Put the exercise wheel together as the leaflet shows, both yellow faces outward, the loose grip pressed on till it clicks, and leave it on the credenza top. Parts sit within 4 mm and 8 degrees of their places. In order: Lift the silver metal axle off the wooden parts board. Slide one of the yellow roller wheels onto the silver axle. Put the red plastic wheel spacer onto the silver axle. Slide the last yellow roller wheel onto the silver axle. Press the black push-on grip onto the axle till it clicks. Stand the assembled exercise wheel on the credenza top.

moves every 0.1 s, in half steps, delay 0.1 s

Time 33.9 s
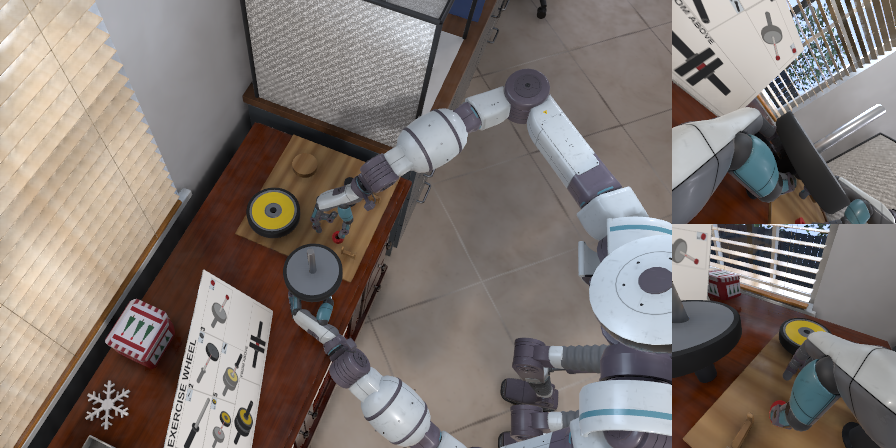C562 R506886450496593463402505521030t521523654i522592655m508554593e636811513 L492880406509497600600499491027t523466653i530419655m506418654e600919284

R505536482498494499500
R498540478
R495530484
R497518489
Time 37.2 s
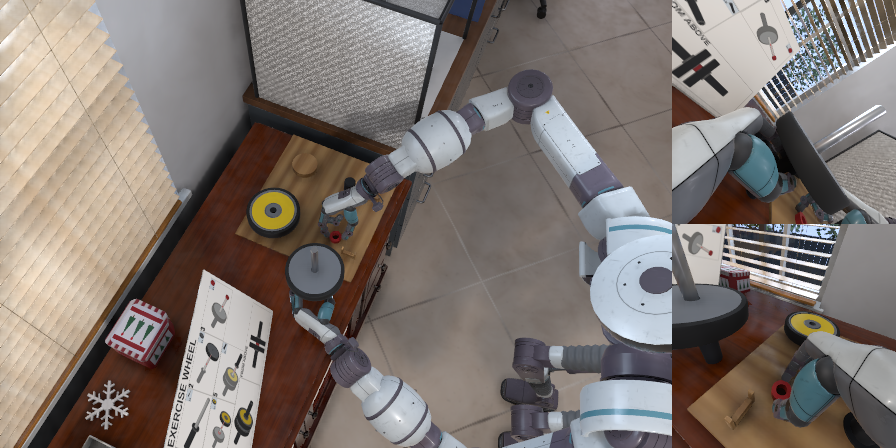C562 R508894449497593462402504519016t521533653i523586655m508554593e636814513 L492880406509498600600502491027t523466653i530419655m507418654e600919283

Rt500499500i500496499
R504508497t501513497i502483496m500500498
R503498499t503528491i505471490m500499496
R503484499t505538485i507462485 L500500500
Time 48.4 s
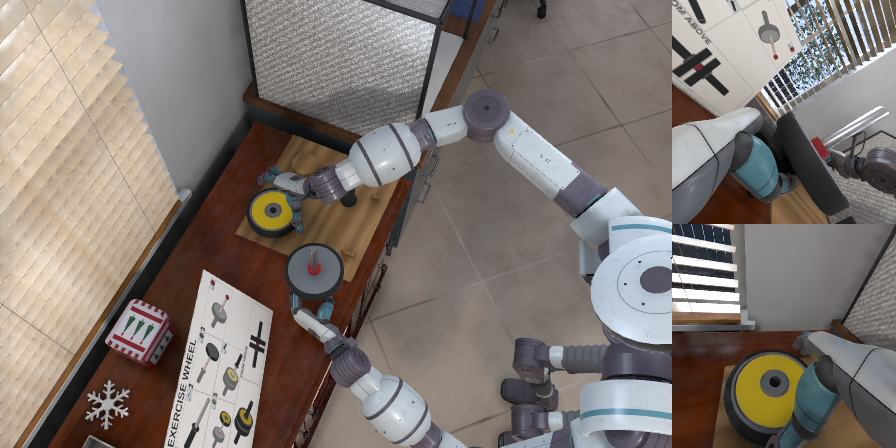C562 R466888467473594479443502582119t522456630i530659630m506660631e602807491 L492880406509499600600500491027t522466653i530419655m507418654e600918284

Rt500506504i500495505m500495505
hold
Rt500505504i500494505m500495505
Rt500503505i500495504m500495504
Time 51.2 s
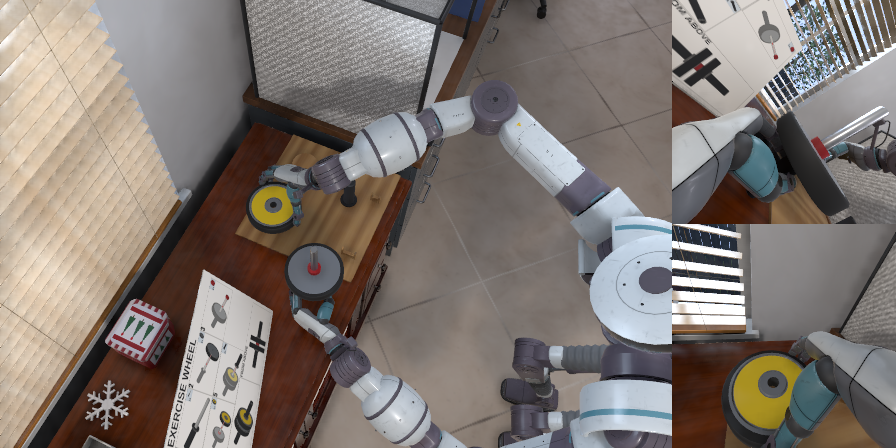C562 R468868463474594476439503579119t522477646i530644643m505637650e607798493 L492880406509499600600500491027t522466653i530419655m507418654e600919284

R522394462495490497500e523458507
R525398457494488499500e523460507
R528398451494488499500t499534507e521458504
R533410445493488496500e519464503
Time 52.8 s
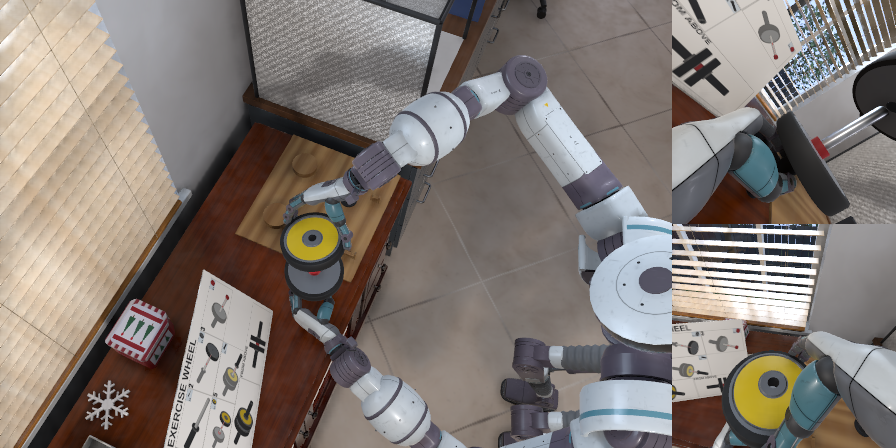C562 R495825415492588453415519549119t521477646i530644643m505638650e616782496 L492880406509499600600500491027t523466653i531419654m507418654e600919284

Rm502485503
hold
R499508502495500502500
R496516503491500504500
R496522503
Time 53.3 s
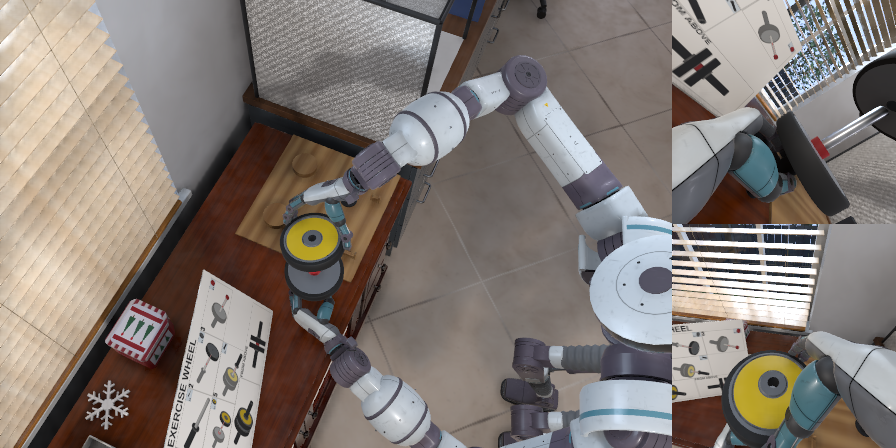C562 R495826415491587451415519549119t521477646i530644643m506638650e617784497 L492880406509499600600500491027t523466653i531419654m507418654e600919284

R500518500
R503512495
R505506491499502502500
R505504491
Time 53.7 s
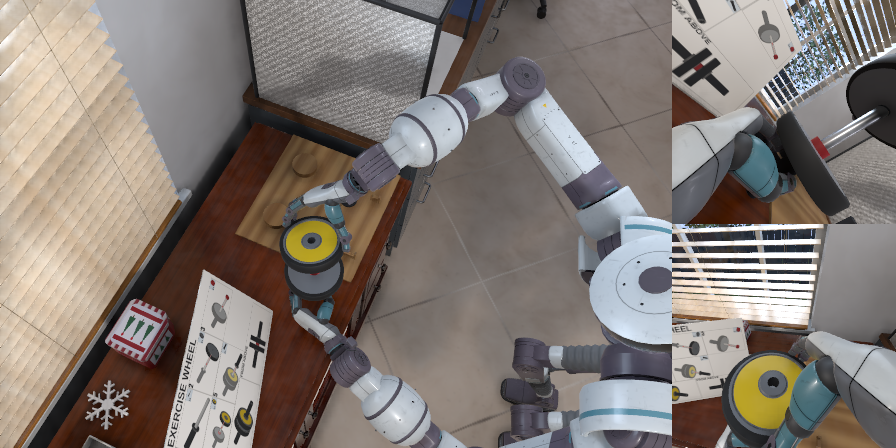C562 R495830415490586449415519549119t521477646i530644643m506638650e617786498 L492880406509499600600500491027t523466653i531419654m507418654e600919284

R503504495
R501506498
R500508500
hold
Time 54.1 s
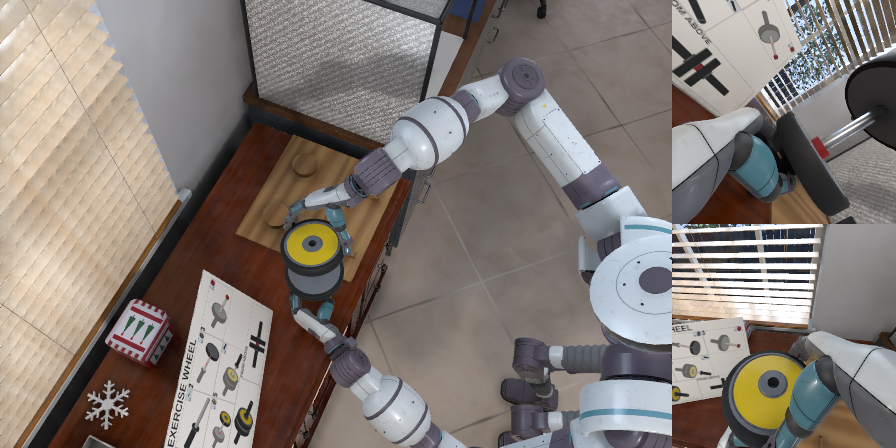C562 R495831414489585449415519549119t521477646i530644643m506638650e617786498 L492880406509499600600500491027t523466653i531419654m507418654e600919284

hold
hold
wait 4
R501496498505500503500
R501496498511500506500
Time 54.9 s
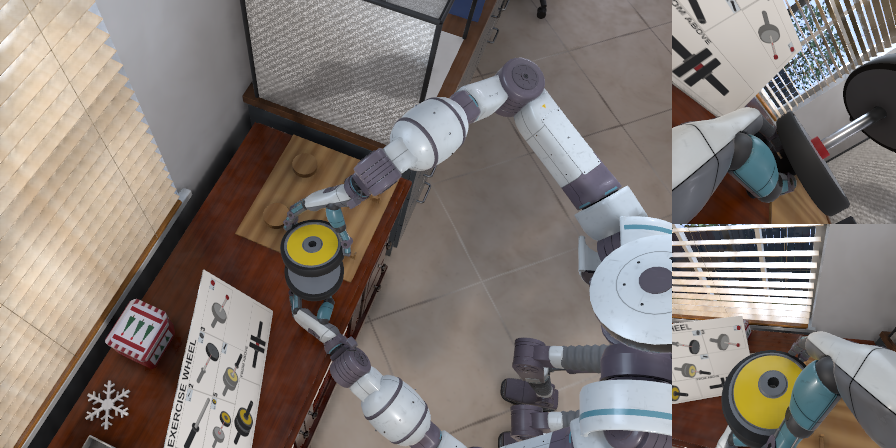C562 R495832414489586450415518549119t521477646i530644643m506638650e616786498 L492880406509499600600500491027t523466653i531419654m507418654e600919284

R503498495520500510500e497476489
R503504495524500510500
R503518495522500509500
R501538498514500507500
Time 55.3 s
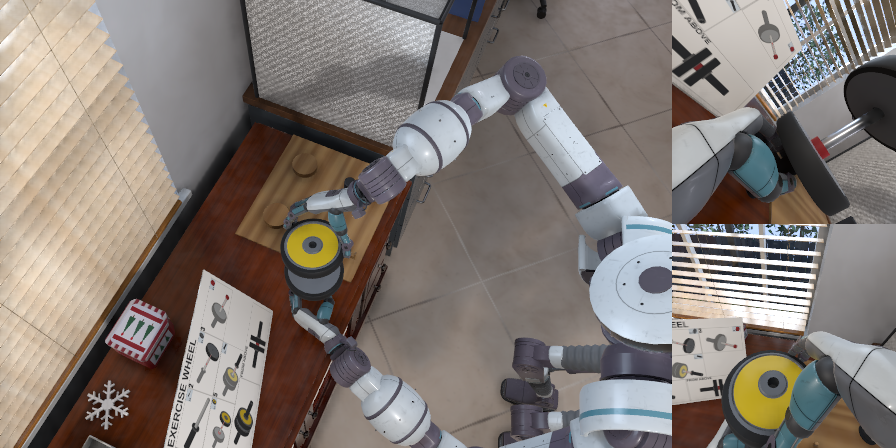C562 R495832413484591461414506551119t521477646i530644643m506638650e615783496 L492880406509499600600500491027t523466653i531419654m507418654e600919284

R499558502
R499568502e494524503
R500570500e494524503
R500564500t501535507i498481506e494526503
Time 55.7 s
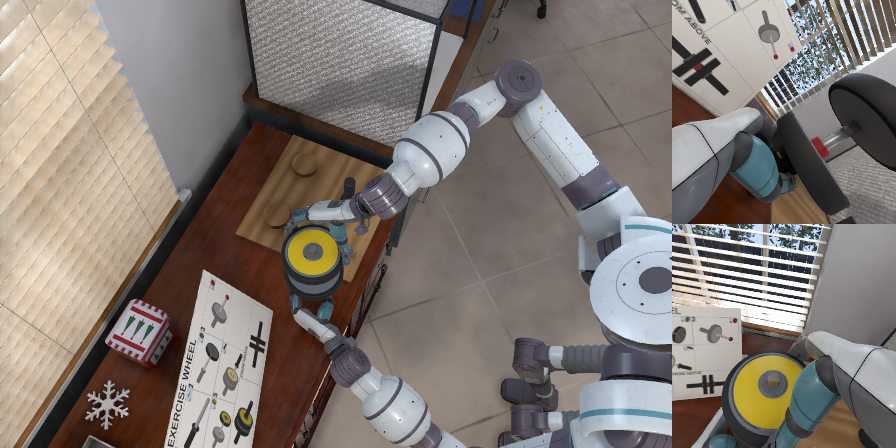C562 R495845414481592465414502551119t521477646i530644643m506638650e614787496 L492880406509499600600500491027t523466653i531419654m507419654e600919284

R502552501e495526504
R502540501e496518503
R500524500
R500514500
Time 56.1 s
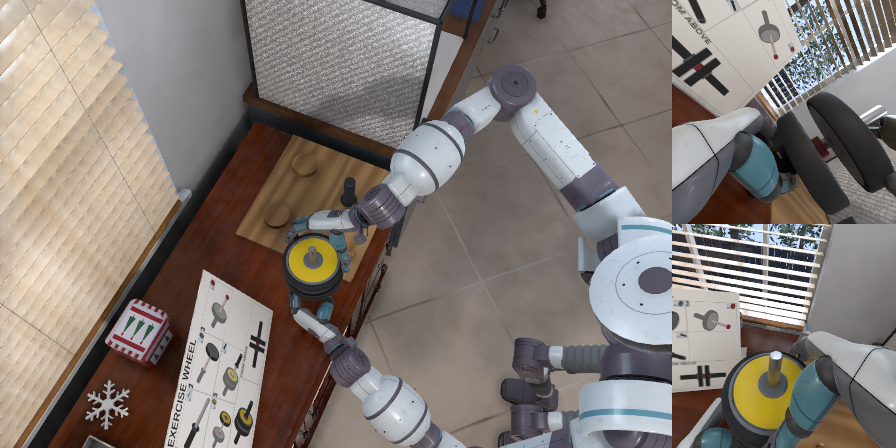C562 R495855414482592465414502551119t521477646i530644643m506638650e613791497 L492880406509499600600499491027t523466653i531419654m507419654e600919284

R500506500
hold
hold
hold
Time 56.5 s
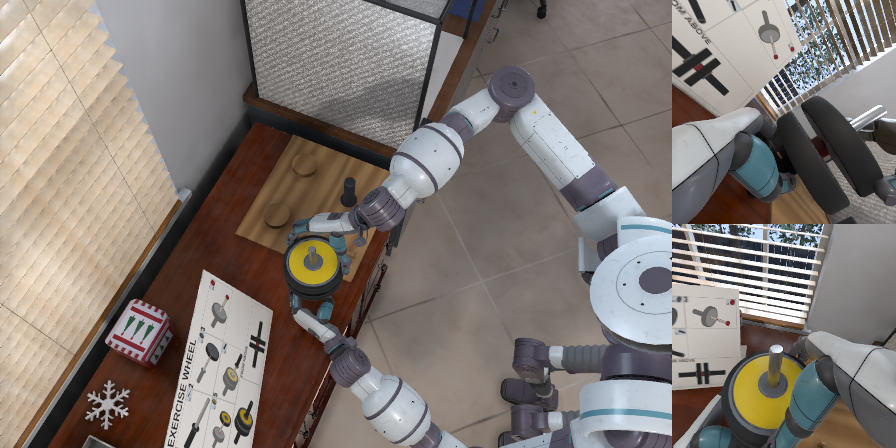C562 R495856414482592465414502551119t521477646i530644643m506638650e613792497 L492880406509499600600499491027t523466653i531419654m507418654e600919284

R500500500t501518505i499491503m500492501
Rt500501500i500500501m500500501
Rt500499500i500501500m500501500
Ri500501499m500501499
Rt498500500m500501499
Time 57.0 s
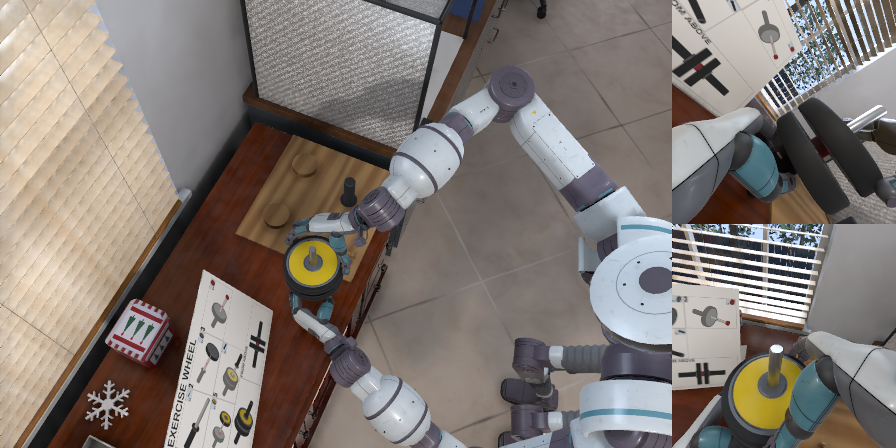C562 R495856413481592465414502551119t521475645i530646643m506639650e613792497 L492880406509499600600500491027t523466653i531419654m507418654e600919284

Rt500500499i500501498m500501498
Rt503496497i500505495m500505496
Rt500489493i500511491m500512491
Rt499488487i500512491m500513490
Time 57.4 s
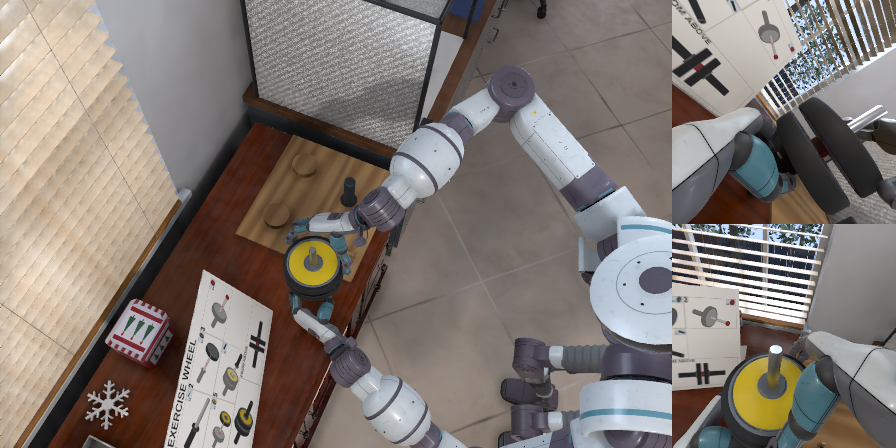C562 R495856414481592465414502551119t522469642i530651637m506644645e613792497 L492880406509499600600500491027t523466653i531419654m507419654e600919284

Rt499493492i500507494m500510492
Rt500498497i500502499
Ri500499501
R503494504i500498502
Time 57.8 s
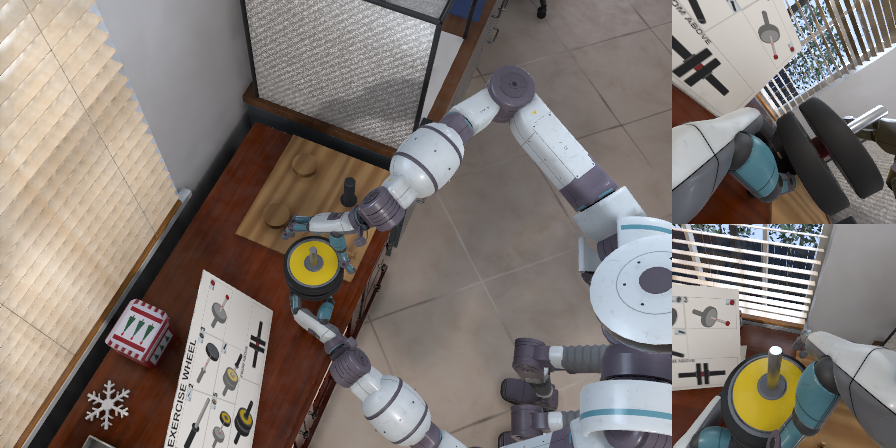C562 R495856414481592465414502551119t521462635i530657633m505654638e613792497 L492880406509499600600500491027t523466653i531419654m507418654e600919284

R505484512i500498503
R515468523i500497503
R524452537e539480520
R526446541
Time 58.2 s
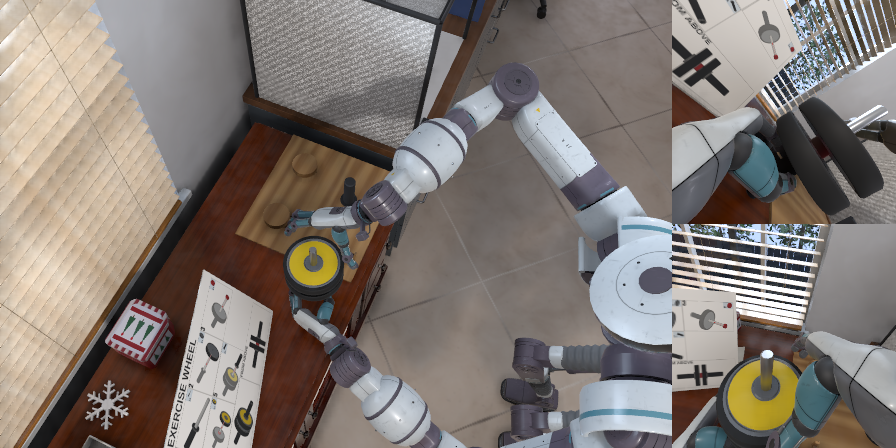C562 R498851418481592465414502551119t521462636i530655636m505654637e618790500 L492880406509499600600500491027t523466653i531419654m507419654e600919284

R522454536
R513474523
R503488511
hold
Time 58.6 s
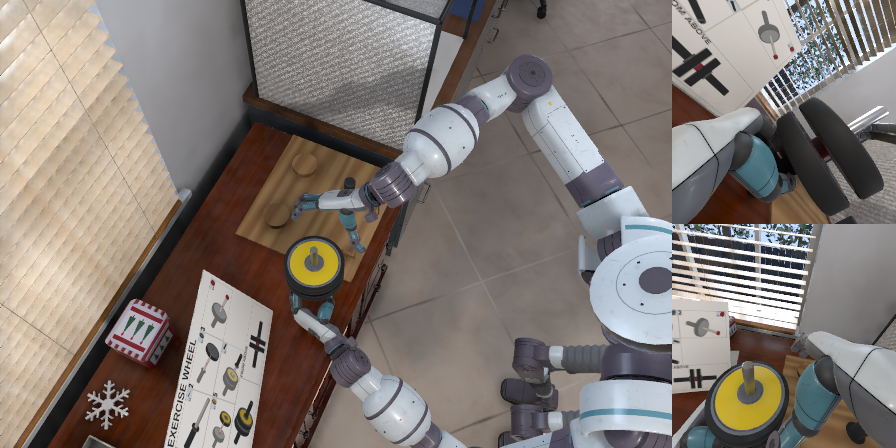C562 R501844423481592465414502551119t521462636i530654636m505654637e623788503 L492880406509499600600500491027t523466653i531419654m507419654e600919284

Rt500500499
hold
Rt500501500i500499501
Rt501505505i501493507m501496503
Rt503511511i502482514m502489509
Rt501518514i503480515m503487512
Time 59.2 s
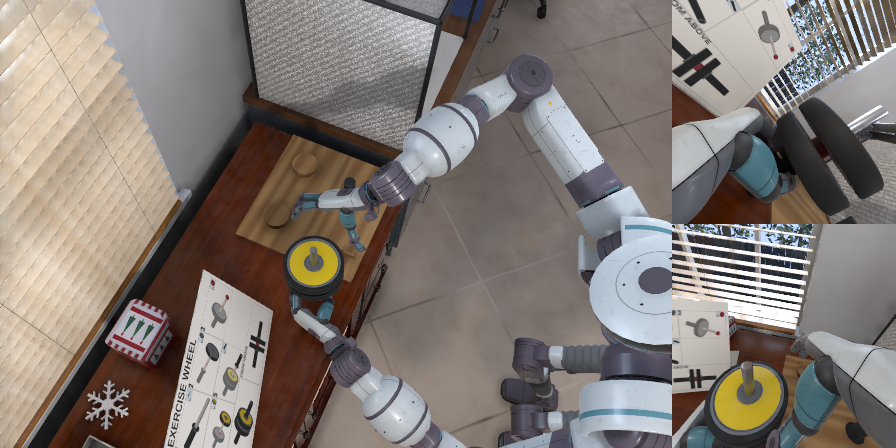C562 R501844423481592465414502551119t522467640i531647643m506650641e623788503 L492880406509499600600500491027t523466653i531419654m507418654e600919284

Rt501518511i503482510m503486511
Rt502513507m502485509
Rt501507503
Rt498503501
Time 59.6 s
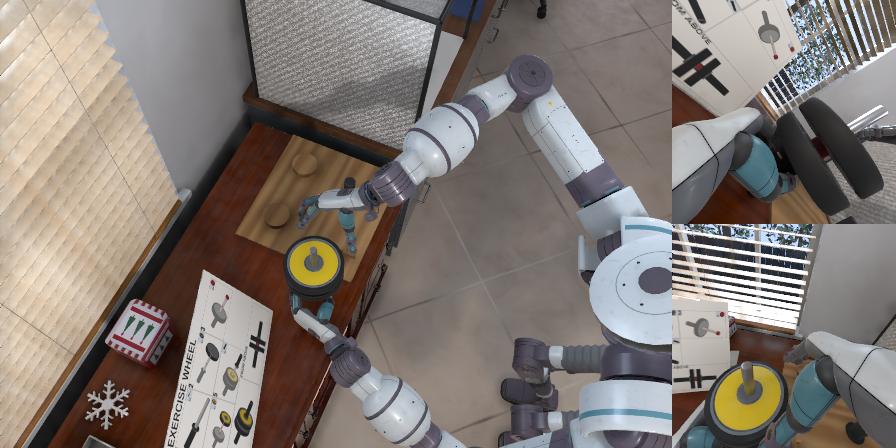C562 R501844423481592465414502551119t524485651i533626655m509634653e623788503 L492880406509499600600500491027t523466653i531419654m507418654e600919284

hold
R503502508t498508501i500500499m500496500
R507506522503500499500t499511501i500497499m500493500
R515510546504502497500t500513501i500494499m500490500
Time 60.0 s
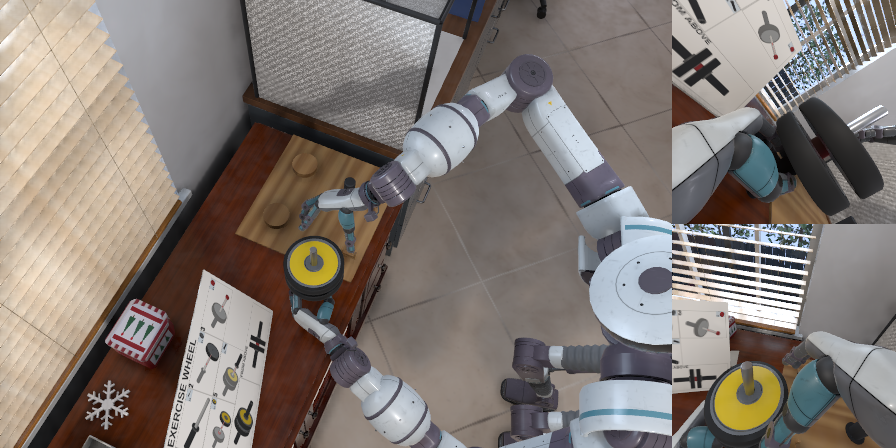C562 R501844424481592465414502551114t522491653i533622656m509629654e624789504 L492880406509499600600500491027t523466653i531419654m507418654e600919284

R521514572504506497500t500511500i500494498m500489500e542506524
R527516591505510496500t500511500i500493499m500489500
R530514599507512495500t500511500i500492500m500489500
R531516602510514494500t500511500i500490500m500489500e551514527
